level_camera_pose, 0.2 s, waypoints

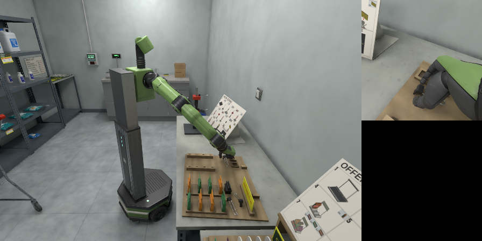R 289 691 963, -9 92 37, 99 4 14, 21, tips 15 22 125, 15 72 126, 6 44 74, -10 40 66. Base. Camera 1579, 0 42 91, 100 -1 0
R572673491491592537599504514021t500500500i500500500m500500500r500500500 B500500500

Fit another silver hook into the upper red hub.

R572673491490592538599505515013t500506500i500494500r500500499 B500500501
